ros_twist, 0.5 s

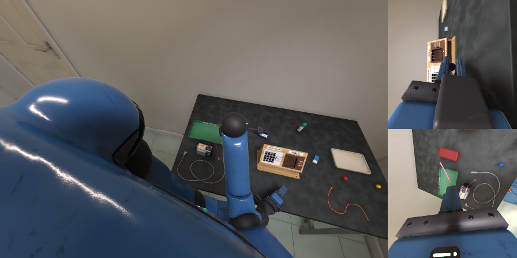R 466 157 313, 47 14 -87, -61 -66 -43, 0. L 519 -177 56, 93 -23 -28, -28 4 -96, 18. Base. Camera 86 47 855, 44 37 -81, 65 -76 0

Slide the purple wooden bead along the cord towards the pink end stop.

right_twist: {linear: {x: 0.000, y: 0.000, z: 0.000}, angular: {x: 0.00, y: 0.00, z: 0.00}}
right_gripper: {position: 0.000}
left_twist: {linear: {x: 0.000, y: 0.000, z: 0.000}, angular: {x: 0.00, y: 0.00, z: 0.00}}
left_gripper: {position: 0.000}
cmd_vel: {linear: {x: 0.000, y: 0.000}, angular: {z: 0.000}}
